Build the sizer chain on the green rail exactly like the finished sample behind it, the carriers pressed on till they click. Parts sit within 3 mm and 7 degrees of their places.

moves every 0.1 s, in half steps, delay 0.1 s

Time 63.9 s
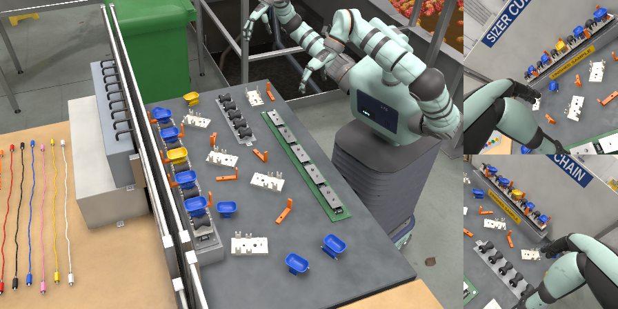C543 R522681610512597479410502457081t513490603i518589604m503590605e562696669 L562677522500600500580500560081t513510603i518411604m503410605e633657487

R447506445467534486500e487502489
R438504442464538489500e486498486
R427504442460540492500e485498484
R416502445459542496500e486498485
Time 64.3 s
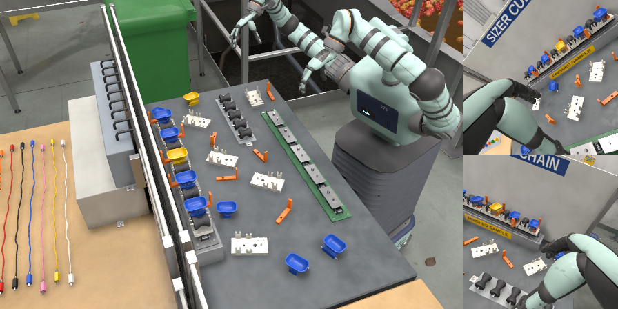C543 R507683597512586450402503483081t513490603i518589604m503590605e559695666 L562677522500600500580500560081t513510603i518411604m503410605e633656487

R405500449457542502500e485496484
R401494456457542508500e486496485
R400490464457540514500
R399486475456536523500
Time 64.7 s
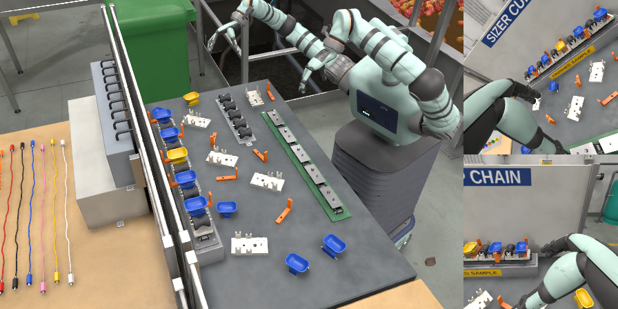C543 R481681586486563423401498516081t513490603i518589604m503590605e556694662 L562677522500600500580500560081t513510603i518411604m503410605e633657487

R404478485458530530500
R413472494460522535500
R427464504464514542500e493488489
R445452519469506551500e496498494
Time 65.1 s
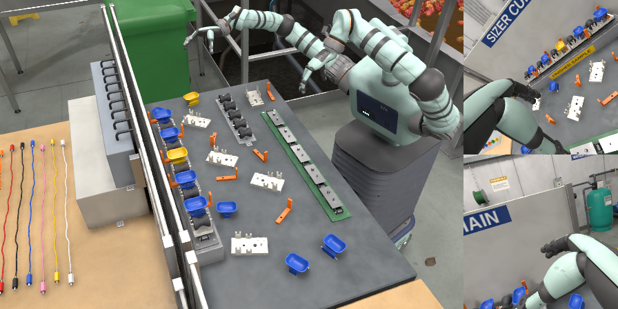C543 R462674585462532413408478533081t513490603i518589604m503590605e555692659 L562676522500600500580500560081t513510603i518411604m503410605e634656487

R466438535480496561500e497506501
R487436542493488568500e499506504
R503442539506484568500e498508506
R517460529518482564500e492518504
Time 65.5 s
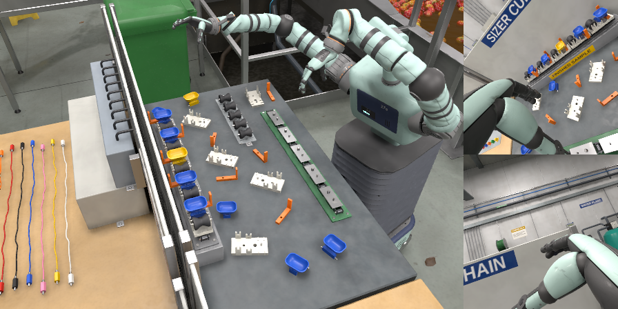C543 R459662592461511409426438524081t513490603i518589604m503590605e555694660 L562677522500600500580500560081t513510603i518411604m503410605e634656487

R525484513529480557500e496500494
R527506497534476548500e497476484
R529528483541472540500e500452470
R530552470546472531500e498442453
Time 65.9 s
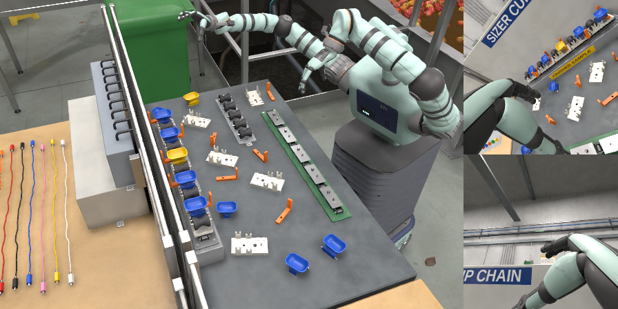C543 R463666590471523407448415496081t513490603i518589604m503590605e554690657 L562677522500600500580500560081t513510603i518411604m503410605e634656487

R524566464551472523500e492452444
R521580459554472515500
R520586462557474507500
R517582470558478504500
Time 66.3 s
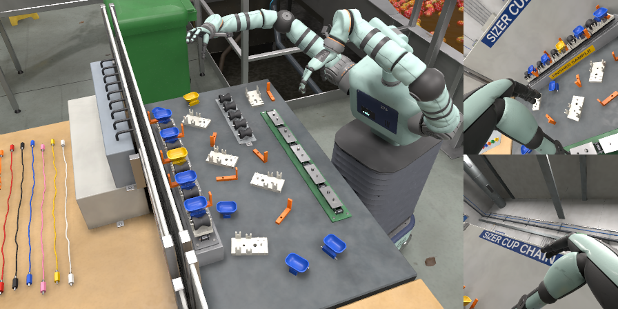C543 R468686582485560421465422447081t513490603i518589604m503590605e552682646 L562677522500600500580500560081t513510603i518411604m503410605e633656487

R514576478558482499500
R513568488556486497500e479496446
R510556495555490494500
R507546505553494493500
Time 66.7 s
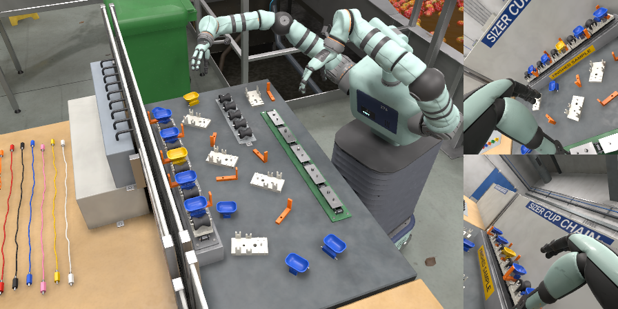C543 R469701581493585447470448420081t513490603i518589604m503590605e549679634 L562677522500600500580500560081t513510603i518411604m503410605e633656487

R507534509549498494500
R508524513544502495500e528514599
R507514517538504494500e412676587 Le496504501
R493500531538508501500e456600505
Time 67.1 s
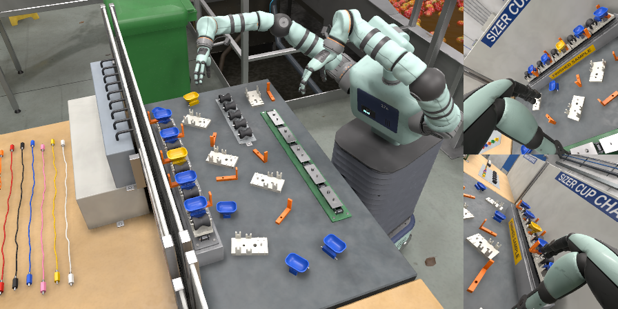C543 R474711578502596473474474407081t513490603i518589604m503590605e546682633 L563676522500600500580501560081t513510603i518411604m503410605e634655487

R475478563541522504500e439596546
R474460573537528503500e455550548
R482466570531526503500e463524540
R493474544520516498500e467504528
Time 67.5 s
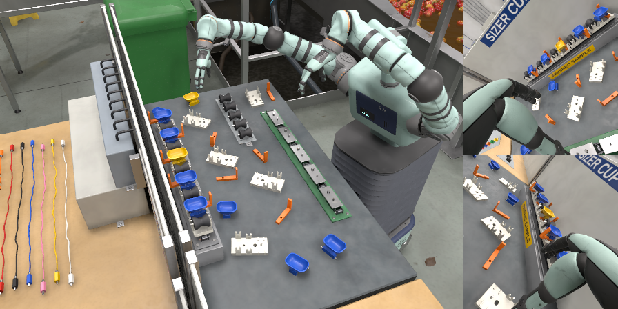C543 R470709589499600496462496408081t513490603i518589604m503590605e542693634 L562676522500600500580500560081t513510603i518411604m503410605e634656487

R500488511511504498500e467500522
R499494496e468498525
Re469498527
Re470498530
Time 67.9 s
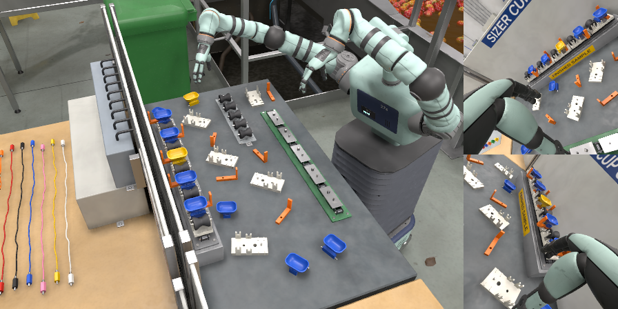C543 R470709590498600499461498408081t513490603i518589604m503590605e542693633 L562677522500600500580500560081t513510603i518411604m503410605e633656487

Re470498530
Re470498530
Re469500527
Re469500527
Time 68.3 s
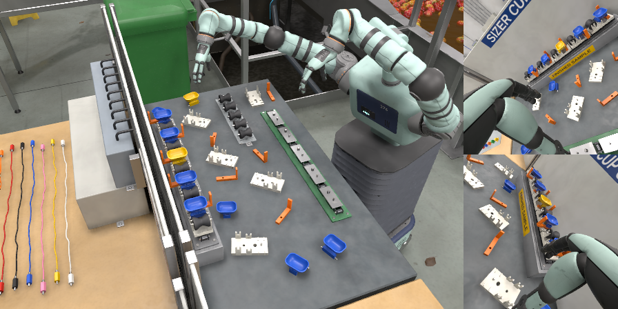C543 R470709590498600499461498408081t513490603i518589604m503590605e542693634 L562677522500600500580500560081t513510603i518411604m503410605e634656487

R504498499500500500500
R504496499
hold
hold
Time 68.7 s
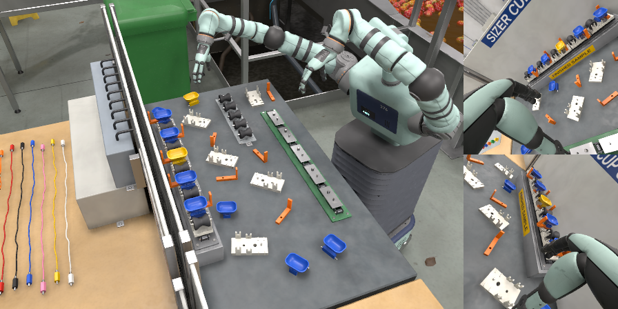C543 R470709590498600499461498408081t513490603i518589604m503590605e542693633 L562677522500600500580500560081t513510603i518411604m503410605e634656487

R505490504501500503500
R506480508501500504500
R506472513502500507500
R508466520501500509500
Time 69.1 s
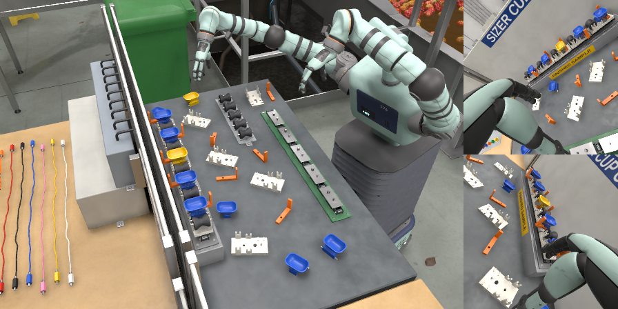C543 R470705592494600500461498408081t513490603i518589604m503590605e542692634 L562677522500600500580500560081t513510603i518411604m503410605e634656487

R508458526502502511500e511480510
R509452535502502513500e512476513
R511446542502504513500e515478516
R510446548502504513500e517480517
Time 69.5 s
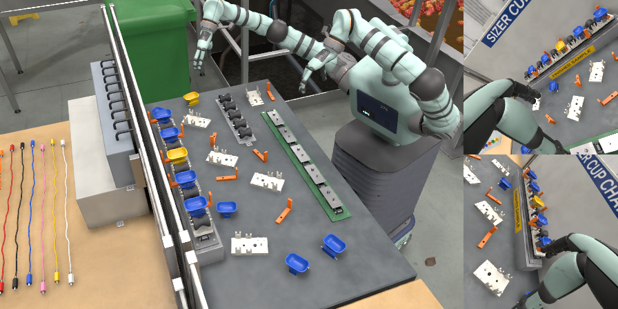C543 R471696599486599501460495409081t513490603i518589604m503590605e546687639 L562677522500600500580500560081t513510603i518411604m503410605e634656487

R512448557499504515500e518480526
R515452565497504514500e521486531
R516458569498506512500e522490533
R514466573496506511500e521496535
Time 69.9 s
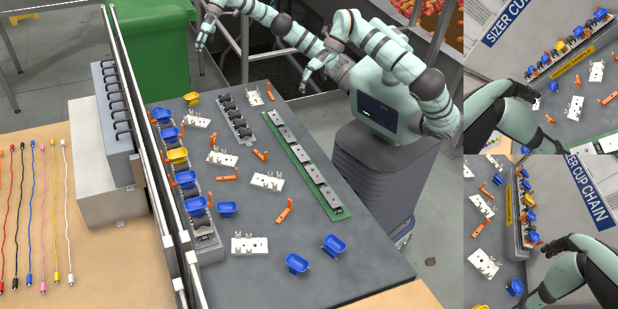C543 R473686613476597500457490410081t513490603i518589604m503590605e551684647 L562677522500600500580500560081t513510603i518411604m503410605e633656487

R513476577494504511500e521502537
R514490575493504508500e516512538
R511504570490504503500e513520534
R506520560489502500500e508526531
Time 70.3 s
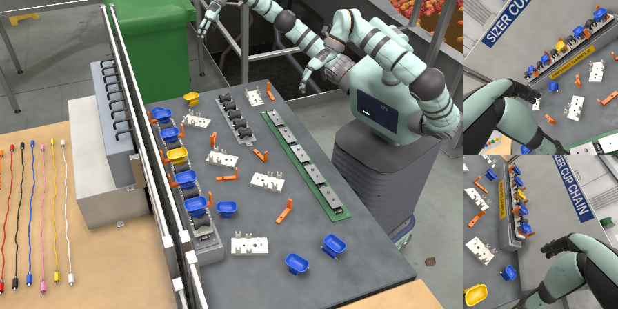C543 R474685631471595494455481413081t513490603i518589604m503590605e555687656 L562677522500600500580500560081t513510603i518411604m503410605e633656487

R502532547488500498500
R499544534489502494500
R495552520491504490500e492536516
R492554504490504486500e485536505
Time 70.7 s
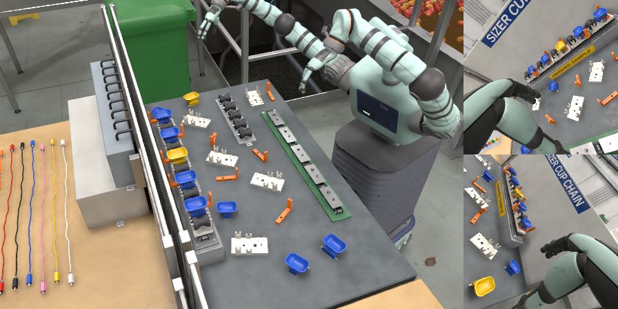C543 R473694638474596488453476415081t513490603i518589604m503590605e555694661 L562677522500600500580500560081t513510603i518411604m503410605e633656487

R488560487491502482500e479536495
R489558473495500483500e474532491
R489552458497498484500e474528484
R491546448499496485500e472522477
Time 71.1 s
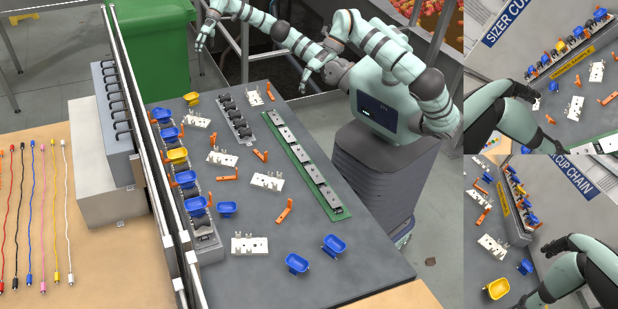C543 R470707632487598483450478416081t513490603i518589604m503590605e550701659 L562677522500600500580500560081t513510603i518411604m503410605e634656487

R492536438501494485500e470514470
R495528430502494488500e469514468
R496518427503492491500e472504465
R499510425505492491500e474496461
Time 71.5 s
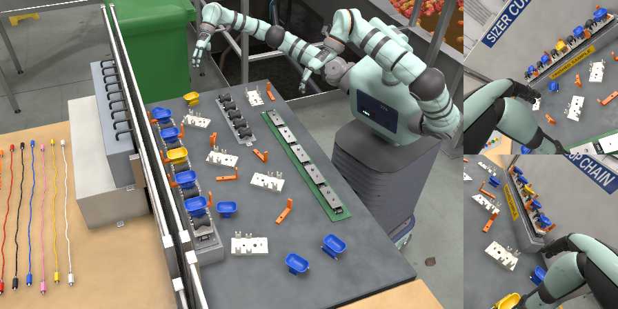C543 R467714615498599484453486413081t513490603i518589604m503590605e544703653 L562676522500600500580500560081t513510603i518411604m503410605e634656487

R502498429506492494500e476492460
R507496432508490496500e478492460
R508488437509492499500e480486461
R509484444510494501500e483484464
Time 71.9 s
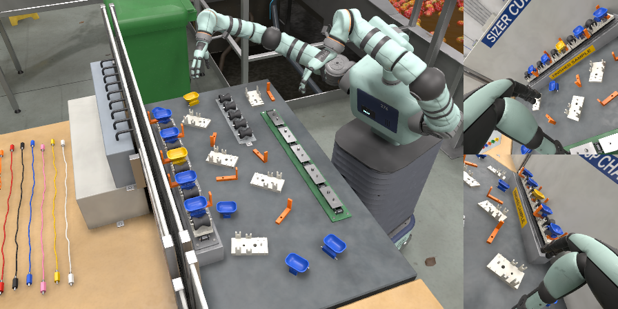C543 R468714601502600491458493409081t513490603i518589604m503590605e540700645 L562677522500600500580500560081t513510603i518411604m503410605e634656487

R509482450508494501500e487482466
R510480459508496503500e489480473
R511478468508496503500e495480477
R511480474506496502500e494484476
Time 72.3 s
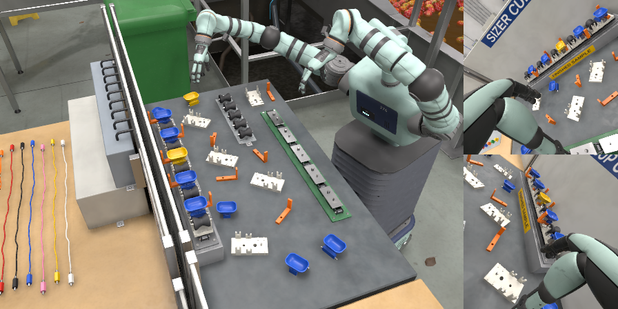C543 R469711593501600497461498408081t513490603i518589604m503590605e539695640 L562677522500600500580500560081t513510603i518411604m503410605e634656487

R507484479506498502500e497488480
R505490485e493490483
R504492489502500501500
R506494496
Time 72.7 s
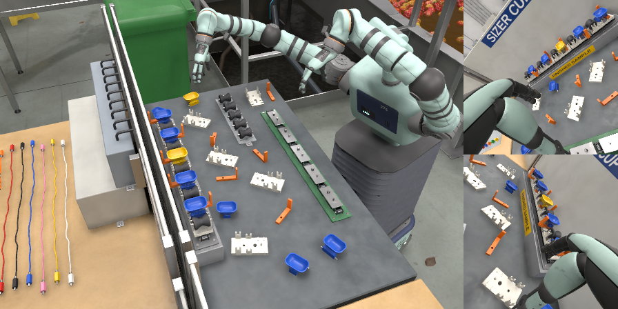C543 R470709589500600500462500407081t513490603i518589604m503590605e538693638 L562677522500600500580500560081t513510603i518411604m503410605e634656487

hold
hold
hold
hold
hold
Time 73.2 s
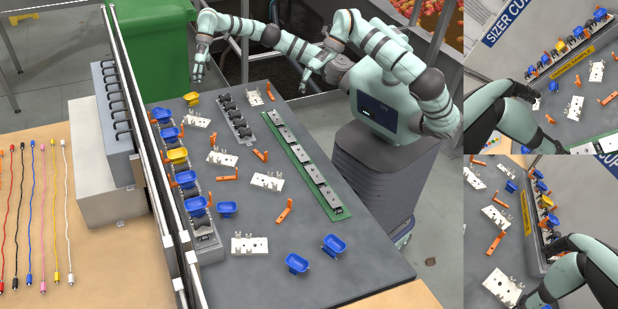C543 R470709590500600500462500407081t513490603i518589604m503590605e538693638 L562677522500600500580500560081t513510603i518411604m503410605e634656487

hold
R506494500
R507492498
hold
R504496499
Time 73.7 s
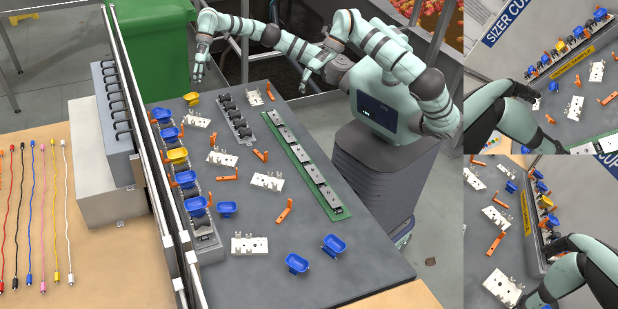C543 R470708590500600500462500407081t513490603i518589604m503590605e538693638 L562677522500600500580500560081t513510603i518411604m503410605e634656487

hold
R502498501t500502501i500498501m500498500
R497514497t500505501i500495501m500495500
R489536494m500495500
R479556493t500506500i500495500m500495500
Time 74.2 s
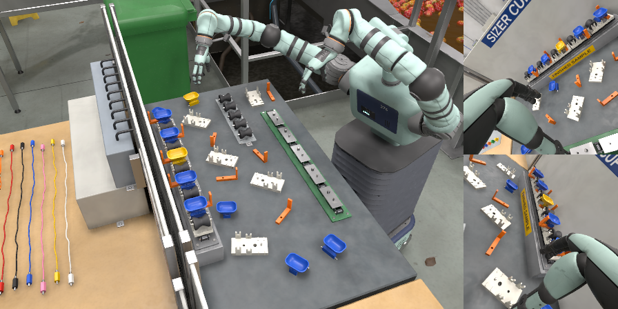C543 R469712589500600500462500407079t513494604i518584605m503586605e538694638 L562677522500600500580500560081t513510603i518411604m503410605e634656487

R474568491t500505500i500496500m500495500
R472574488t500506501i500497501m500498500
R472576488t500518501i500489501m500493500
R474574491t499500500i500499500m500498500
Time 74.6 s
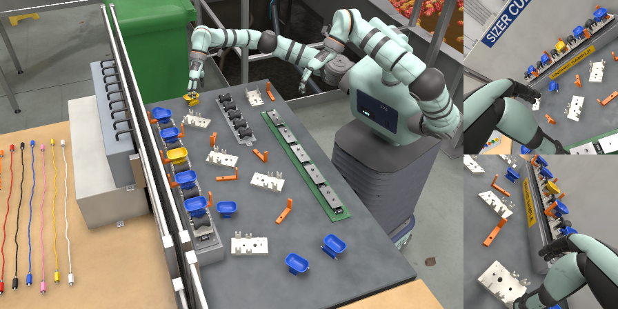C543 R462729587501600500462500407064t513503605i518578606m504581605e535701635 L562677522500600500580500560081t513510603i518411604m503410605e634656487

R476572491501500503500t500496499
R480560491
R486542493499500502500m500501500
R494520498t500498500
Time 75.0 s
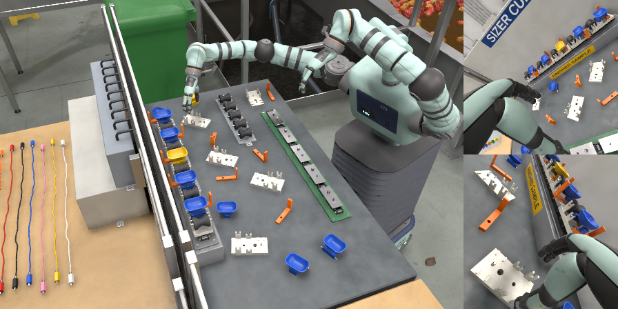C543 R456743585500600500462500407068t513500604i518580606m504580605e532707630 L562677522500600500580500560081t513510603i518411604m503410605e634656487

hold
hold
R504496499
R505498498
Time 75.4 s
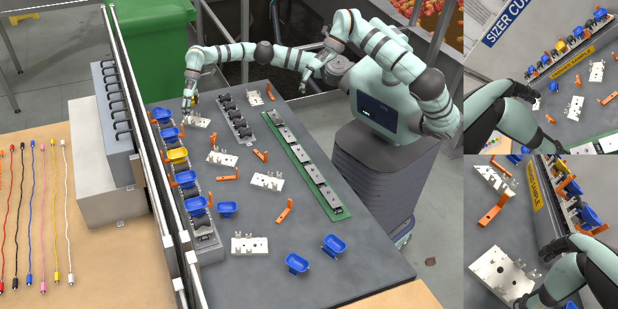C543 R456744585500600500462500407069t512498605i518580606m504580605e532708630 L562677522500600500580500560081t513510603i518411604m503410605e634656487

R517508493
R529520489500498500500
R524546492
R512570496500500500500
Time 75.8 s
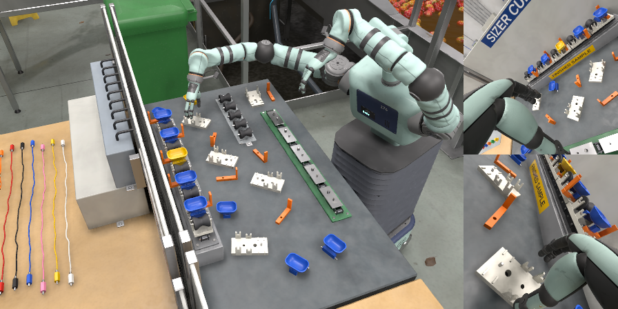C543 R460750583500600500463500407069t512498605i518580606m504580605e533710635 L562677522500600500580500560081t513510603i518411604m503410605e634656487

R505558498
R503528499
R504506499
hold
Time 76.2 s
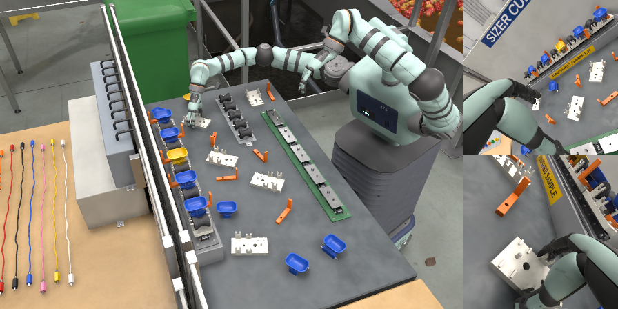C543 R460759583500600500463500407069t512498605i518580606m504580605e533713635 L562677522500600500580500560081t513510603i518411604m503410605e634656487

hold
hold
R502498501t500502500i500499500m500498500 L493520491500494500500t500498501i500502501m500502500
Rt500505500i500496500m500495500 L482544479500488500500t500495501i500505501m500505500
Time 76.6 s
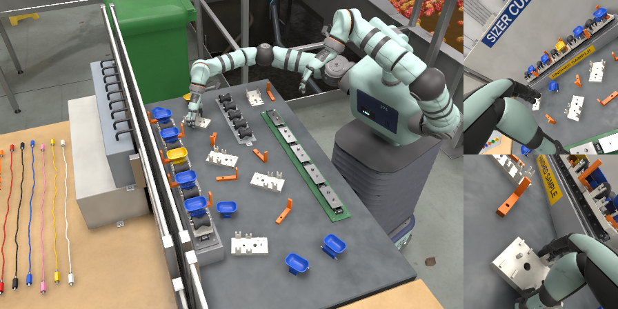C543 R460759583500600500463500407067t513499605i518579606m504579605e533713635 L560680520500600500578500562081t513509604i518412605m503412605e633657487

R502498501m500495500 L472564471500484500500t500496501m500505500
Rt500504500i500496500m500495500 L468576465500482500500t500494500i500505500m500505500
Rt500504500i500496500m500495500 L466580465499480502500t500495500i500504500m500505500
Rt500504500i500496500m500495500 L466582465499480502500t500491501i500505501m500503500
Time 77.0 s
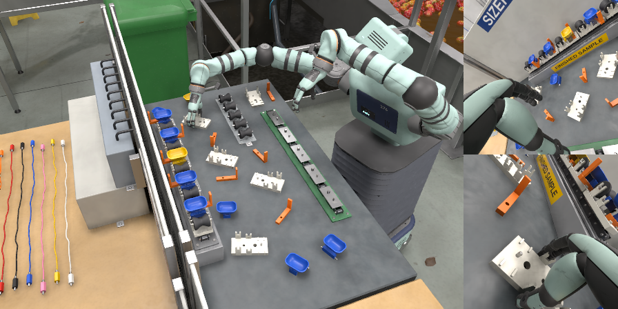C543 R459759583500600500463500407057t513504605i518574606m504573605e533713635 L554695514500600500570500571072t513503604i518419605m504417605e628663484

Rt500504500i500496500m500495500 L466582465500480500500t500499500i500501500m500502500
Rt500499500i500496500m499500500 L466582465500478500500m500501500e460550492
Rt500499500i500496500m500501500 L464582464499478502500
Rt500508500m500497500 L464584464499480502500
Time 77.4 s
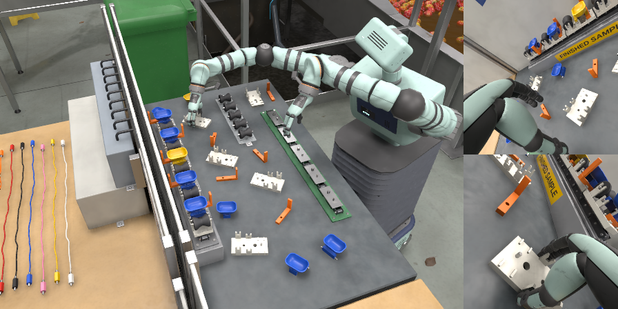C543 R459759583500600500463500407055t513504605i518570606m503572605e533713635 L544716505500600500556500583069t513501605i518420605m504419605e620672482

Rt501524498i500489499m500492499 L466582465499480502500
Rt502536492i499480496m500488497 L466582465499480502500
Rt503537491i499477496m500487497 L465582466502480501500
R504492499t503538490i500476495m501485497 L467580467500480500500
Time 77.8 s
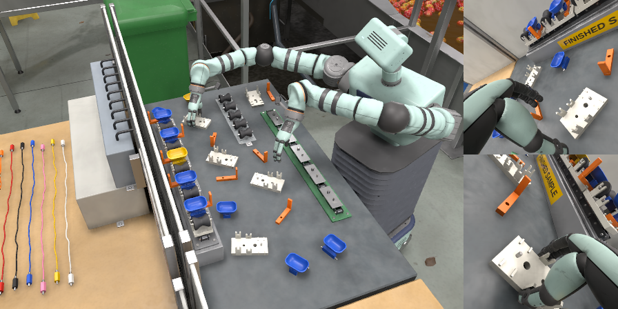C543 R459759583500600500463500407050t513508605i517570605m503571605e533713636 L535735497501600501542499591069t513501604i518420605m504419605e613683483

R507468498500498500500t503537490i500475495 L474564472499484502500
R513444498500494500500 L481544481499488502500
R535432498500476500500 L493520489
R558434499500458500500
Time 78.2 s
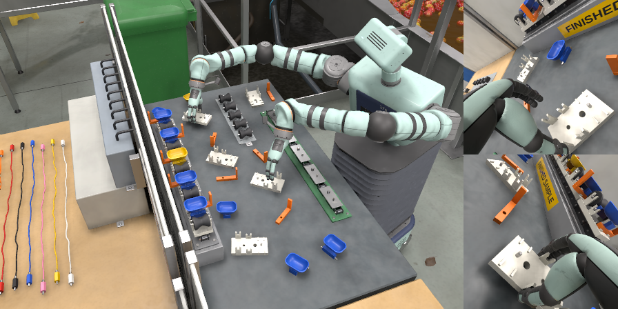C543 R462750583500600500471500404050t513508605i518570605m504571605e534709636 L531744494501600500535500593069t513501604i518420605m504419605e608691485

R573452498500446500500
R577474500500442500500
R577488498500440500500
R577494498499440497500
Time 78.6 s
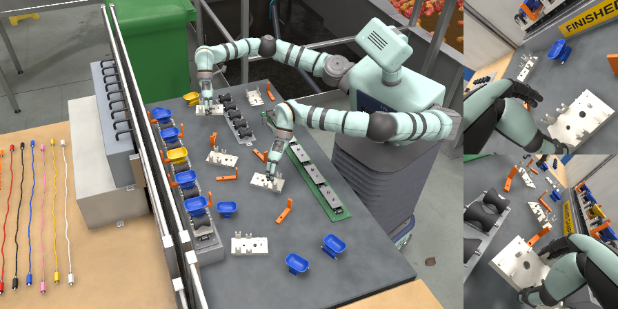C543 R478744583499600500512500401050t513508605i518570605m504571605e536706641 L531744494500600500536500593069t513501604i518420605m504419605e609691485

R577492498499440497500
R579492498501440498500
R579492498501440498500
R579492498501440498500
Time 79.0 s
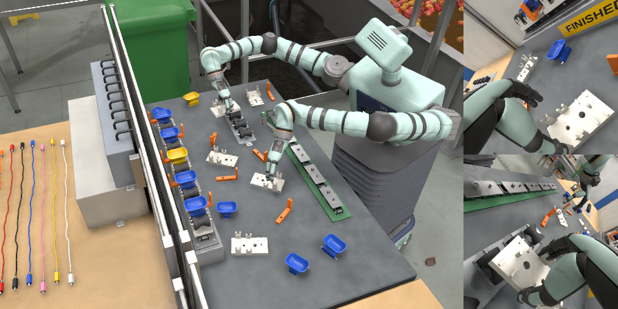C543 R494743583499600500554500416050t513508605i518570605m504571605e538704644 L531744494500600500536500593069t513501604i518420605m504419605e609691485

R579494498501440498500
R577494498501440498500
R577494498501440498500e500490494
R579492498501440498500
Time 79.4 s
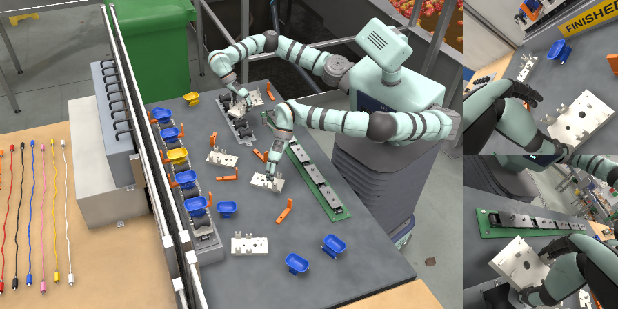C543 R512742582499600500588501453050t513508605i518570605m504571605e539702645 L531744494500600500536500593069t513501604i518420605m504419605e609691485

R579492498501440498500
R577494498501440498500
R577494498500440500500
R577494498501440498500
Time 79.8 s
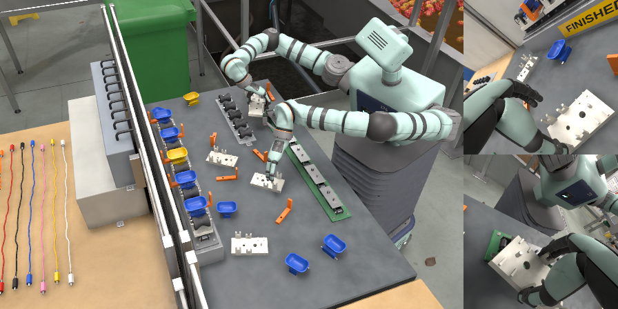C543 R529741582499600500600501496050t513508605i518570605m504571605e539700644 L531744494500600500536500593069t513501604i518420605m504419605e609691485

R577500498501440498500
R575510499501442498500
R553526500501460498500
R528536499501480498500
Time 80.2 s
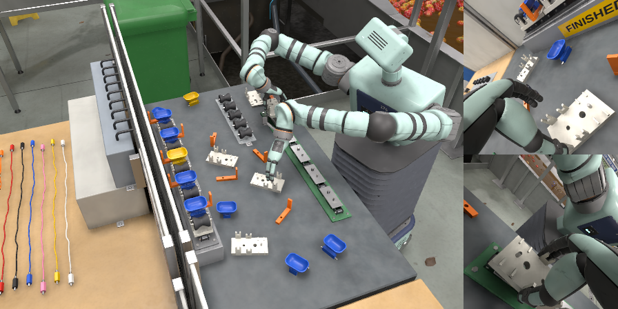C543 R541745582499600500595500531050t513508605i518570605m504571605e538700642 L532744494500600500536500593069t513501604i518420605m504419605e608691485

R511524500
R504506499
hold
R504496499
hold
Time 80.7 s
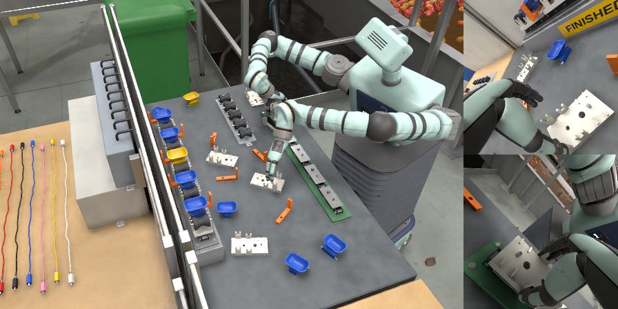C543 R542748582500600500595500532050t513508605i518570605m504571605e537702641 L531744494500600500536500593069t513501604i518420605m504419605e608691485

hold
L504496499
L506494500
hold
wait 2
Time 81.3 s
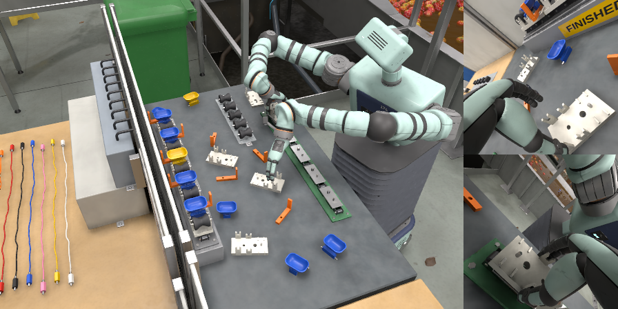C543 R542748582500600500595500532050t513508605i518570605m504571605e537702641 L532744494500600500536500593069t513501604i518420605m504419605e609690485

R503500497497500501500 L486510504
R501504496497498501500 L471528509
R501508498 L480554508499500502500
R503510499 L495572502
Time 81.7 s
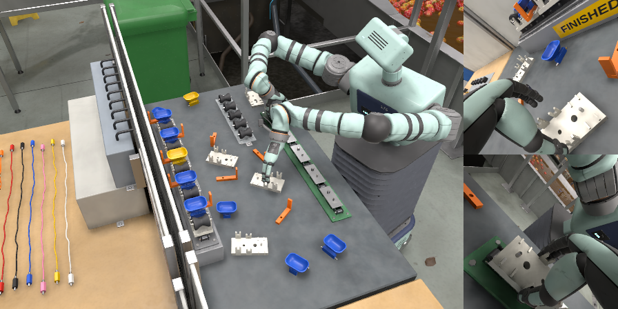C543 R541749581500600499594500533050t513508605i518570605m504571605e537702641 L527751495500600500535500594069t513501604i518420605m504419605e605696488

R505510498 L504554501
R504508499 L504526499
R502506501
hold
